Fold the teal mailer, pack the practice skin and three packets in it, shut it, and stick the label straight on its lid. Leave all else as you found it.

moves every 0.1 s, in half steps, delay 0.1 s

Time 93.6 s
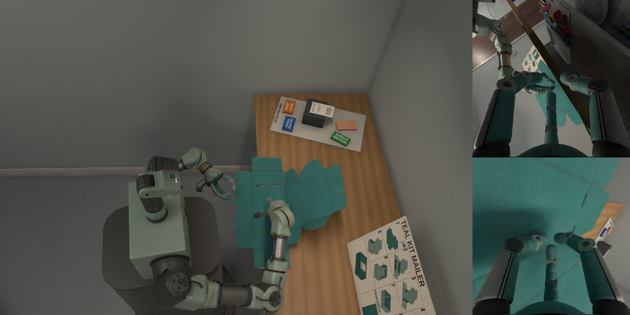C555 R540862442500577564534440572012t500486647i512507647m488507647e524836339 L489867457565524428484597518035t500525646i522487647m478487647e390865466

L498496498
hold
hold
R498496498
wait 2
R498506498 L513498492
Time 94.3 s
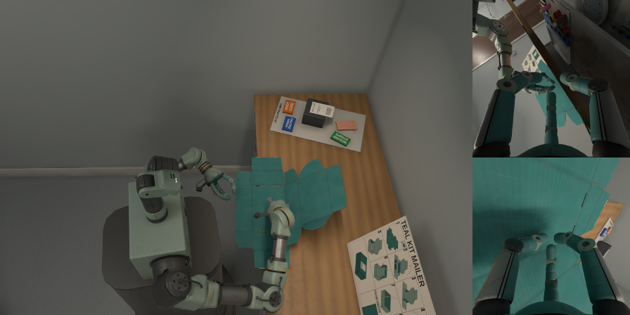C555 R540861442500577564534440572012t500486647i512507647m488507647e524836338 L489867457565524428484597518035t500525646i522487647m478487647e390865467

R496516497 L527498486
R496524497 L538496480
R496526497 L542496478
R498526498500502500500 L542496478
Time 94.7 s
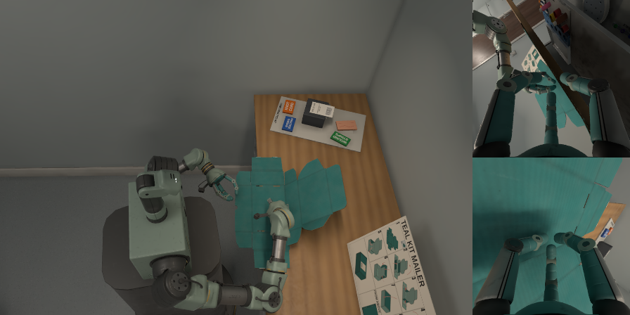C555 R540864442500577564534440572012t500486647i512507647m488507647e523838338 L493867456565524428484597518035t500525646i522487647m478487647e393866467

R498524498 L540492478
R498520498 L527478484503500505500e532506513
Rt500495503 L514462488509500507500e522496530
Rt500491504 L509450495511500510500e517488547
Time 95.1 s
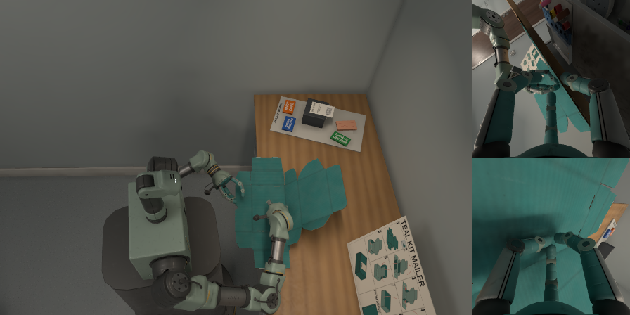C555 R540867441500576565535439571007t500492643i512507647m488507647e522840338 L500866452565525428484597518036t500526647i522487647m478487647e400869467

Rt500489505 L511444496513500510500e521484558
Rt500487506 L517444495513500510500
Rt500484508 L523448494513500510500t500496499
Rt500482509 L532452493513500510500t500494499
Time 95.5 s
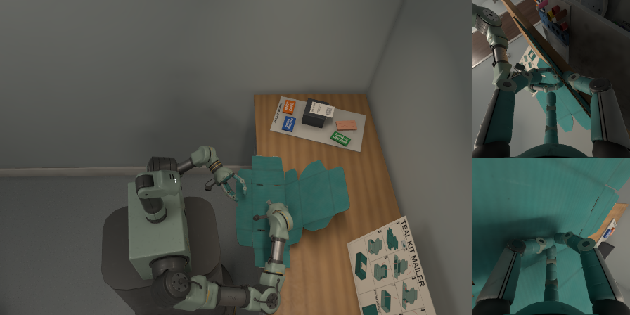C555 R540866441501576565535439571006t500495642i512507647m488507647e522839338 L501858452563534430478594525038t500529647i522487647m478487647e403866476

Rt500480509 L539458494514500512500t500493498
Rt500477510 L546464493516500515500t500492498
Rt500474511m500499500 L552470494518500517500t500491498e589466575
Rt500471511 L554476492520500517500t500490497
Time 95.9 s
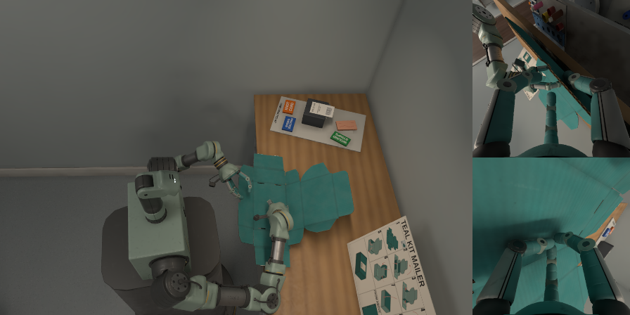C555 R541865441501576565534439571005t500497641i512507647m488508647e523839338 L507852451559544433470590533039t500530648i522487647m478487647e412862488

Rt500469512 L554482494520500515500t500490497
Rt500468511 L541488494517500511500t500490497
Rt500467511 L523492498509500506500t500490497
Rt500466510 Lt500490497
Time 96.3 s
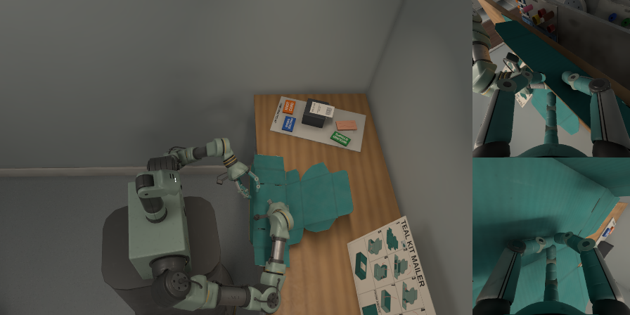C555 R541866442501576565534439571007t500493643i512507647m488507647e522839338 L514849450554557438462582542037t500528647i522487647m478487647e426855499

Rt500469508 L502496498t500492497
Rt500468508 Lt500495498
hold
L508498499502500500500t500497499
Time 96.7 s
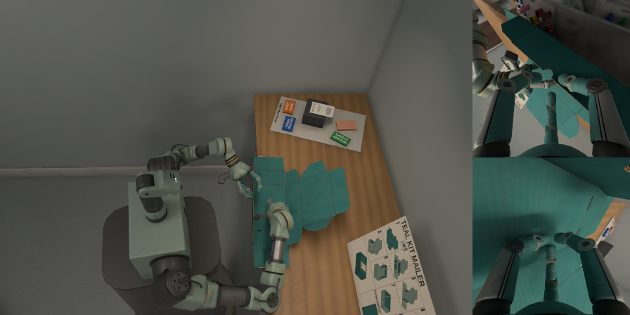C555 R541866442501576565534438571010t500488646i512507647m488507647e522839338 L515849451554558439461581544033t500522645i522487647m478487647e428854501

L520500499505502505500t500498499
L533502499511502508500t500499500
L540504500515504510500t500500501
L540508500516502513500t500501501e569478515
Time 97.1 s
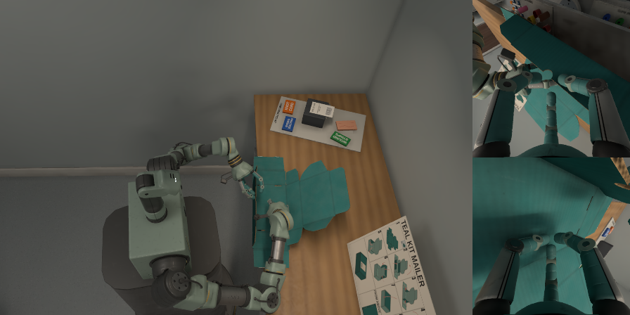C555 R541866442501576565534438571010t500488646i512507647m488507647e522839338 L519849450551562441459578547033t500521645i522487647m478487647e432853502

L541510498516502513500t500502501
Rt500469507 L541516498518500513500t500503501
L539520496518500513500t500505501
Rt500471507 L531522497516500513500t500505501
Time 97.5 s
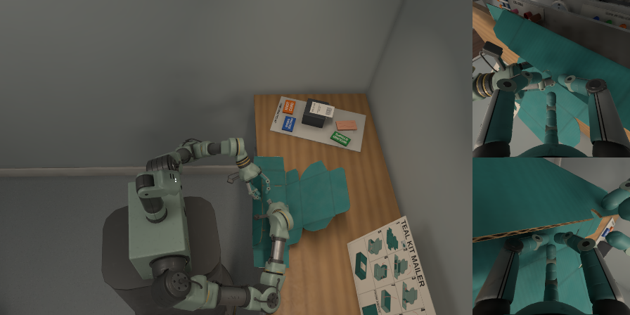C555 R541866442501576565534438571011t500487646i512507647m488507647e522839338 L525851450545571446454570554033t500522646i522487647m478487647e443848505

L519524497t500505501
L511524498t500506502
Rt500472507 L506526499
L504526499t500509503
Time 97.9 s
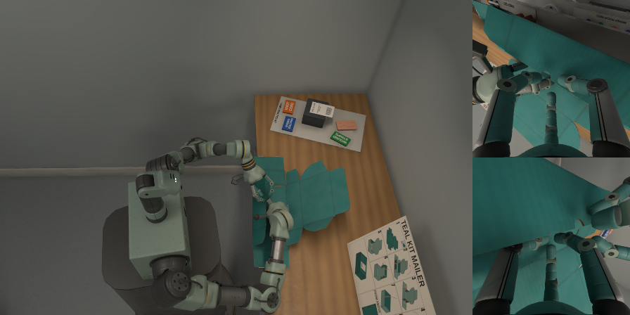C555 R541866442501576565534438571011t500487645i512507647m488507647e522839338 L528855450542576450451565557032t500520644i522487647m478487647e449846505

Lt500511504
Rt500473508 Lt500514505
Lt500517507
Lt500519507
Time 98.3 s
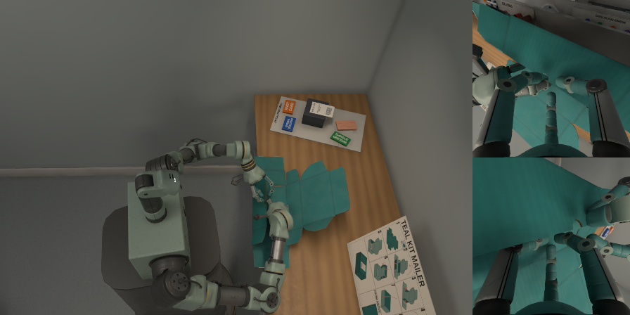C555 R541866442501576565534438571011t500487645i512507647m488507647e522839338 L528856450543576451451565558030t500517642i522487647m478487647e449847504

Rt500473508 Lt500521508
Lt500522508
Rt500474508 Lt500524508
Lt500525508
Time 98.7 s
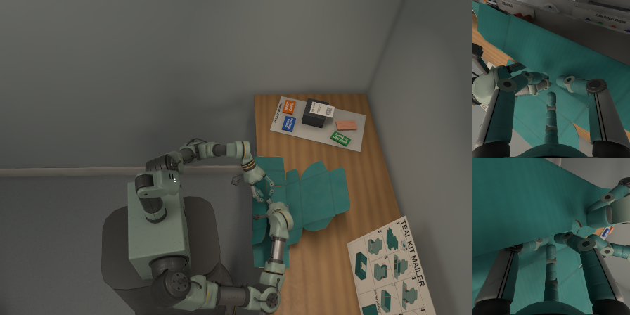C555 R541866442501576565534438571011t500487645i512507647m488507647e522839338 L528856450543576451451565558031t500518643i522487647m478487647e449847504

Lt500527508
Lt500528507
Lt500529507
Lt500529506
Rt500474507 Lt500530506
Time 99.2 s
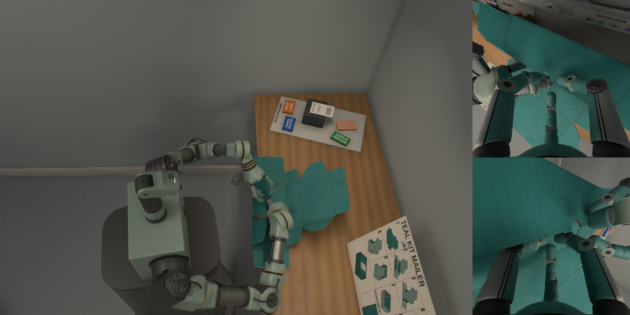C555 R541866442501576565534438571010t500488645i512507647m488507647e522839338 L528855450543576450451565558032t500520645i522487647m478487647e449847505

hold
Lt500529506
Rt500475508 Lt500529506
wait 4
Lt500529506
hold
Rt500475507
hold
hold
hold
Lt500530506
hold
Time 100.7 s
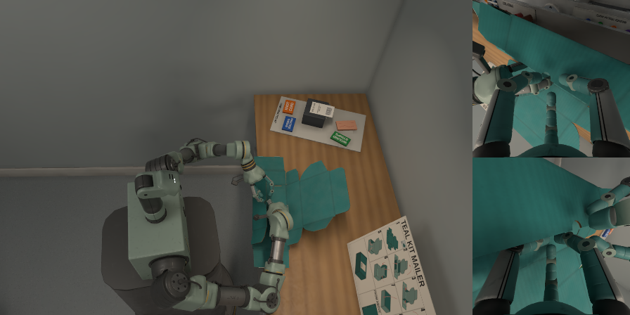C555 R540866442501576565534438571010t500488645i512507647m488507647e522839338 L528855450543576450451565557034t500523645i522487647m478487647e449847505

hold
Lt500529505
Rt500474507
Lt500529505
hold
hold
hold
Lt500528505
Lt500527505
hold
hold
hold
Lt500526506
hold
Rt500475508
hold
hold
hold
Lt500525506
hold
hold
hold
Lt500525506
hold
hold
hold
Lt500524506
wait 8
Lt500524506
L504516499
L500506500498500498500
L494494501497500495500
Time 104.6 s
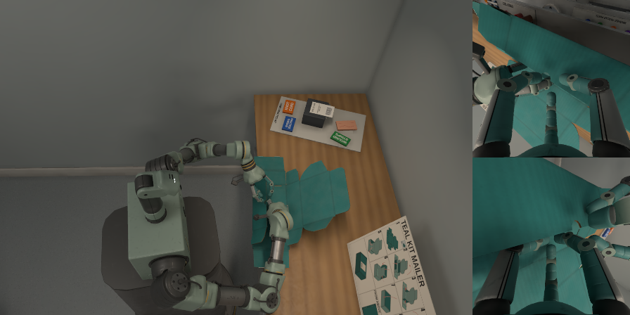C555 R541866442501576565534438571010t500488645i512507647m488507647e522839338 L528855450542576450451565557034t500523645i522487647m478487647e449847505

L488484502493500495500e482508499
L484480501491500493500t500519504
Rt500476508 L477480502488500488500t500512502
L469482503486502486500t500503500
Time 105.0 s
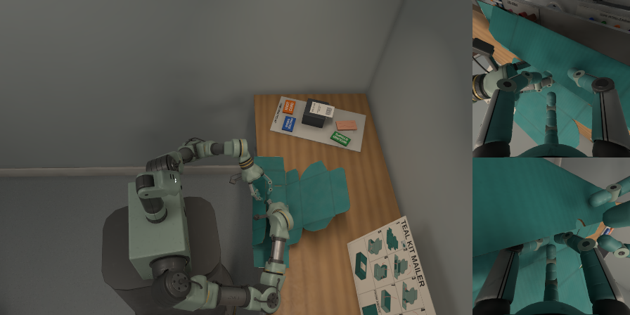C555 R541866442501576565534439571010t500488645i512507647m488507647e522839338 L526852450545573448452569555046t500541651i522487647m478487647e447847505

L463484504484502485500t500497499
L461488504482500485500t500493499
L459490504482500485500t500490498
L459494504482500483500t500489498e429536464
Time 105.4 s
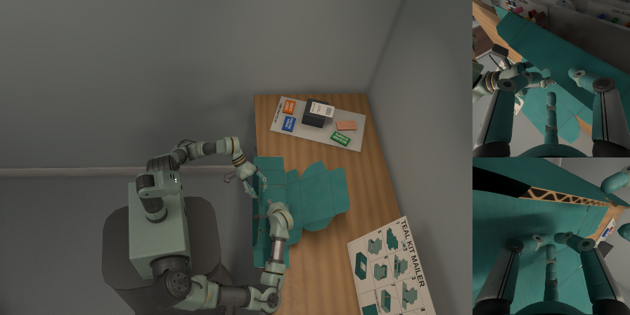C555 R541866442501576565534439571010t500488645i512507647m488507647e522839338 L520850451550564441459577548045t500539650i522487647m478487647e437850505

L459498502482500485500t500489498
L459502504482500485500t500491498
L459506504482500485500t500495499
L463508504484500485500t500498499
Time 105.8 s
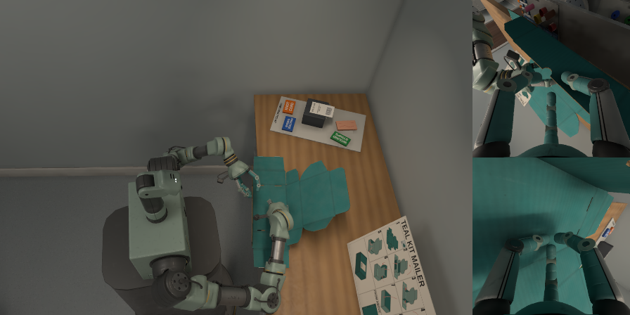C555 R541866442501576565534439571010t500488645i512507647m488507647e522839338 L514849452555552435466585540036t500526647i522487647m478487647e424856499

L473506504489500490500
hold
hold
hold
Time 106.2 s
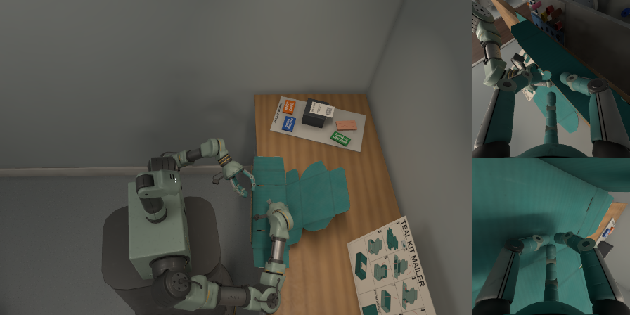C555 R541866442501576565534439571010t500488645i512507647m488507647e522839338 L509850452558545432471589534035t500525647i522487647m478487647e415860493

hold
L498498498
L498492500500502500500t500504500i503498500m497498500
L494462509504508499500t500507500i506497500m494497500e515476535
L494434525511516496500e531446570
L513432557524536492500e563414603
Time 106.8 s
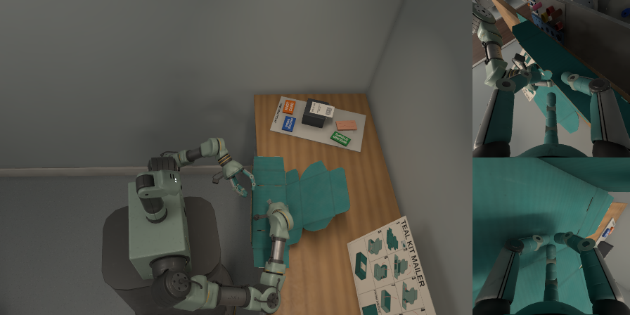C555 R541866442501576565534439571010t500488645i512507647m488507647e522839338 L509849453557545432471589535041t500529647i525486647m475486647e416858494

L543452586536554488500e596394610
Rt500475507 L576476595541562486500e629396593
L599490591541562486500e650408562
L615500579538558488500e665422530
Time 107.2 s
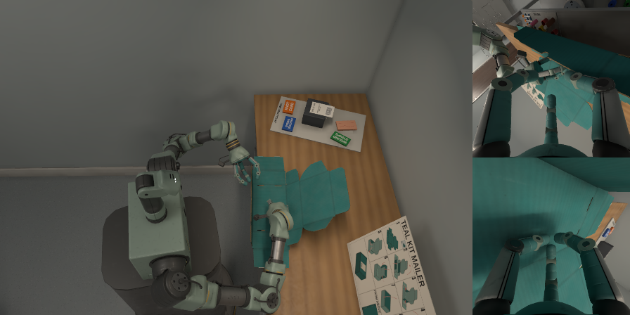C555 R541866442501576565534439571010t500488645i512507647m488507647e522839338 L514840465542555428488582555049t500532647i528484647m472484647e429843511

L625504570538556488500e674430503
L629508567539554486500e679430482
L632510563539554486500e680428464
L628518559538550488500e673430444
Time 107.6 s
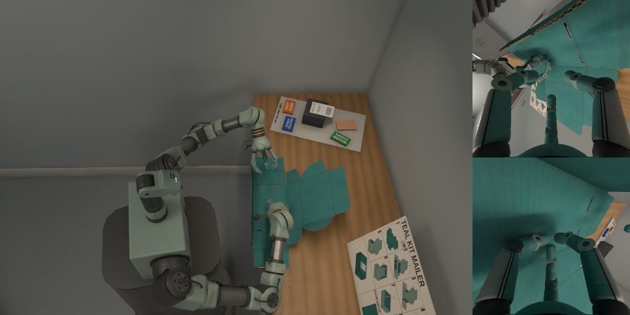C555 R541866442501576565534439571010t500488645i512507647m488507647e522839338 L534842478522568430516569571049t500532647i528484647m472484647e457831514

L623528552534544489500
L608554535526532492500
L591588516517518495500
L561592499509508497500
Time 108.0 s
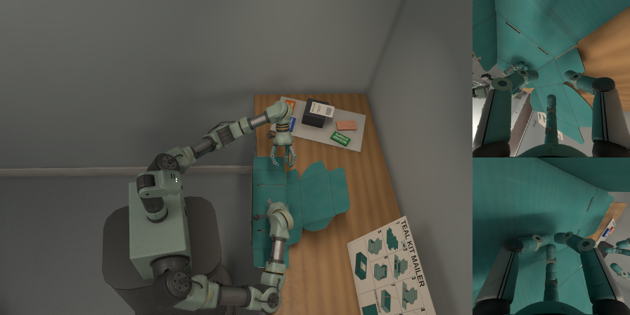C555 R541866442501576565534439571010t500488645i512507647m488507647e522839338 L555847488509579439539553575049t500532647i528484647m472484647e485820504

L532564491
L511530492
Rt500475508
hold
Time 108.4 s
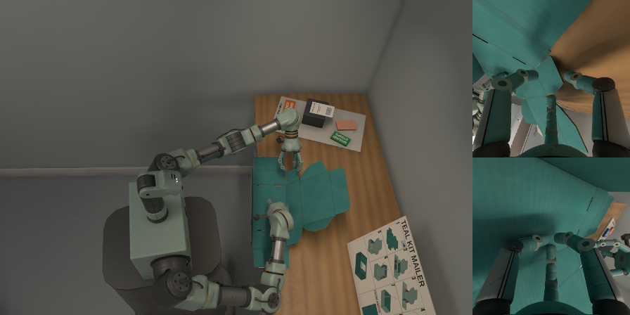C555 R541866442501576565535439571010t500488645i512507647m488507647e522839338 L563859489507581441543551575049t500532647i528484647m472484647e494819495

hold
hold
hold
L497496495
L495496493
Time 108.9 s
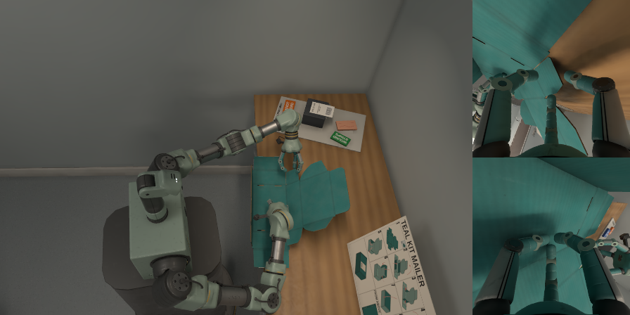C555 R541866442501576565534439571010t500488645i512507647m488507647e522839338 L563860488508581442543550575049t500532647i528484647m472484647e494820494

hold
hold
hold
L497498495
L497498481
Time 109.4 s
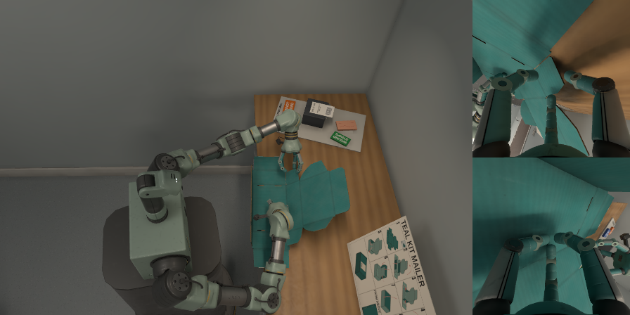C555 R541866442501576565534439571010t500488645i512507647m488507647e522839338 L562859488508581442543550575049t500532647i528484647m472484647e493820495

L497496467
L497496455
L497494453
L488486464503500496500
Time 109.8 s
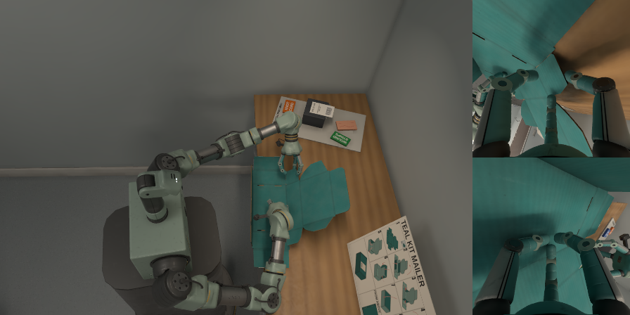C555 R541866442501576565534439571010t500488645i512507647m488507647e522839338 L562859484508581442543550575049t500533647i528484647m472484647e492823494

L475476476505498493500
L466468484506498489500
L462466486506498489500
L462466482506498491500t500499500
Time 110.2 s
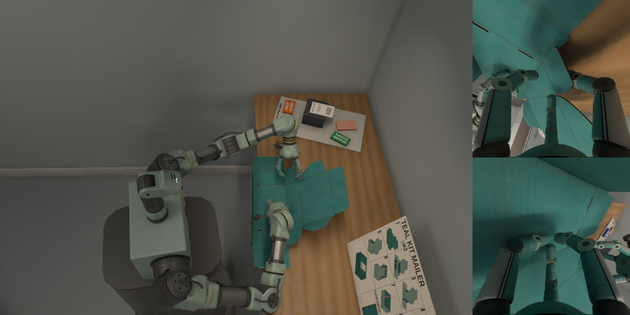C555 R541866442501576565534439571010t500488645i512507647m488507647e522839338 L560857479511582444544546577049t500533647i528484647m472484647e487827497

L463468476507496493500
L468472471509496495500t500498499
L471476465511494498500
L478478460514494504500
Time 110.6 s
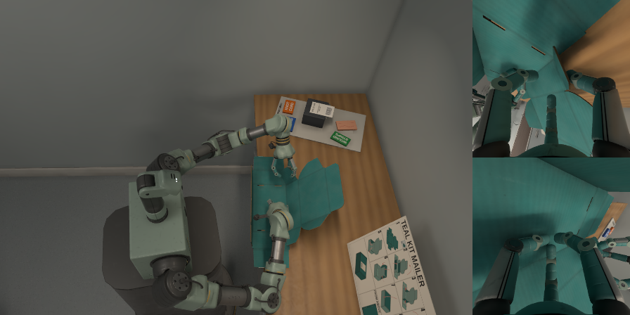C555 R541866442501576565534439571010t500488645i512507647m488507647e522839338 L554852476516584448544541580050t500534647i528484647m472484647e480830502

L485482455515492508500t500497499e511490498
L496484451514492514500
L502490450513492518500
Rt500476508 L510492449515492521500
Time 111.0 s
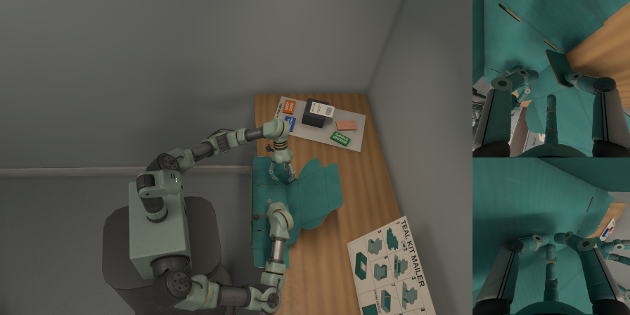C555 R541866442501576565534439571010t500488645i512507647m488507647e522839338 L551849470515588456539536585049t500533646i528484647m472484647e480829503

L514498450515492523500
L518502452513494522500
L519504456511494520500t500498500
L515504470506496515500
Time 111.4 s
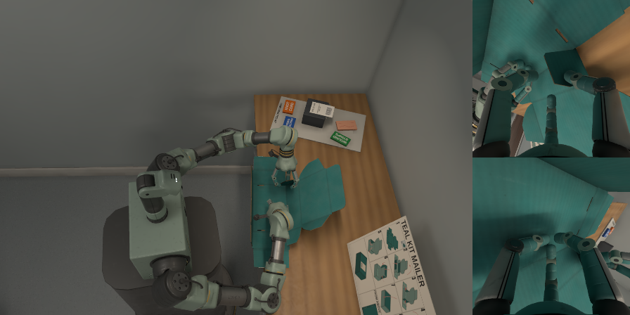C555 R541866442501576565534439571010t500488645i512507647m488507647e522839338 L553849462506593464531533589049t500532646i528484647m472484647e488823499

L507500483
L501500494502500502500
hold
hold
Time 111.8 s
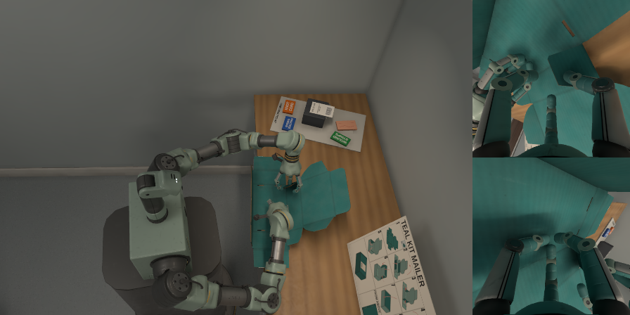C555 R541866442501576565534439571010t500488645i512507647m488507647e522839338 L555850458500594466527532591048t500531646i528484647m472484647e492820497

Lt500501500
hold
L498496502498500500500
Rt500475507 L495494517494504497500
